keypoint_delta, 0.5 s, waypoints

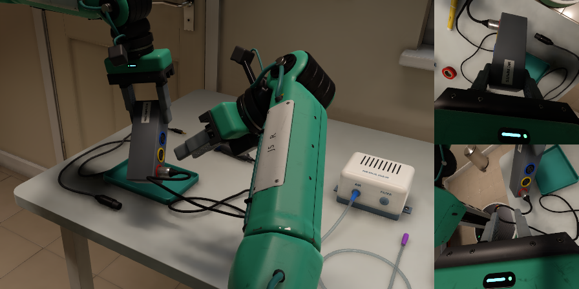R -33 339 622, -73 64 26, 55 32 77, 30. L -115 346 767, 17 98 -3, -94 18 28, 55. Camera 537, 1 46 89, 100 -3 0

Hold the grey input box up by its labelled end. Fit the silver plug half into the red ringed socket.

R500500500499500500499500500 L460542566541484402521479475
